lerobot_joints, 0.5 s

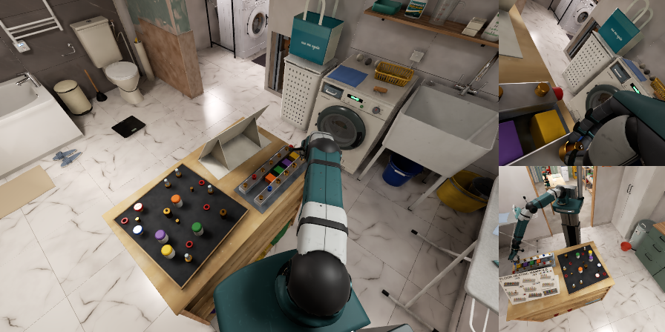R joints 32 88 49 6 0, 681 -374 76, 0 0 -100, 84 -53 0, 9, tips 15 34 124, 24 57 125, 6 60 125. Torso joints 936. Base. Head -18 52. Camera 11 150 1001, 59 -19 -79, -31 -95 0
{"j1.pos": 32.2, "j2.pos": 87.5, "j3.pos": 49.3, "j4.pos": 5.9, "j5.pos": 0.1, "grip.pos": 10, "thumb_x.pos": 15.1, "thumb_y.pos": 34.1, "thumb_z.pos": 124.5, "index_x.pos": 24.1, "index_y.pos": 56.6, "index_z.pos": 125.2, "middle_x.pos": 5.9, "middle_y.pos": 60.3, "middle_z.pos": 125.3, "t1.pos": 936.1, "forward.pos": 0.0, "left.pos": 0.0, "turn_left.pos": 0.0, "pan.pos": -18.2, "tilt.pos": 51.8}

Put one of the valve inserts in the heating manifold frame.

{"j1.pos": 32.2, "j2.pos": 87.7, "j3.pos": 49.1, "j4.pos": 6.0, "j5.pos": 0.1, "grip.pos": 30, "thumb_x.pos": 15.2, "thumb_y.pos": 25.2, "thumb_z.pos": 124.4, "index_x.pos": 23.7, "index_y.pos": 67.8, "index_z.pos": 125.2, "middle_x.pos": 7.0, "middle_y.pos": 69.0, "middle_z.pos": 125.2, "t1.pos": 936.0, "forward.pos": 0.2, "left.pos": 0.0, "turn_left.pos": 0.0, "pan.pos": -18.1, "tilt.pos": 51.8}
